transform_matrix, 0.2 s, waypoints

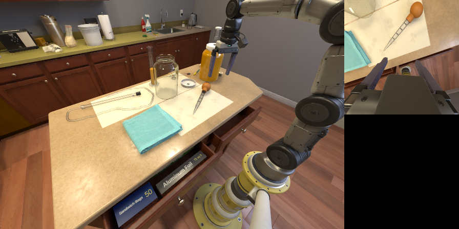R 383 -74 229, 2 -2 -100, -43 -90 1, 80. Camera 66 450 497, 58 -44 -69, -61 -80 0
matrix: 0.903 -0.428 0.023 0.383 -0.428 -0.903 -0.023 -0.074 0.031 0.011 -0.999 0.229; gripper: 0.080

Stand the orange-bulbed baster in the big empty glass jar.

matrix: 0.834 -0.550 0.033 0.419 -0.549 -0.835 -0.037 -0.105 0.048 0.013 -0.999 0.205
